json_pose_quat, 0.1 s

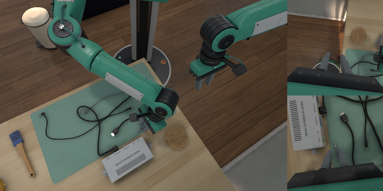R 674 63 42, 20 -28 -94, -80 -60 1, 20. L 529 262 191, 21 18 -96, 53 -85 -4, 32. Camera 808 49 706, -38 0 -93, -9 100 4
{"right": {"position": [0.674, 0.063, 0.042], "rotation": [0.082, 0.881, -0.440, 0.155], "gripper": 0.020}, "left": {"position": [0.529, 0.262, 0.191], "rotation": [0.056, -0.952, -0.272, -0.127], "gripper": 0.032}}

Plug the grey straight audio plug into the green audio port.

{"right": {"position": [0.674, 0.061, 0.043]}, "left": {"position": [0.529, 0.261, 0.192]}}
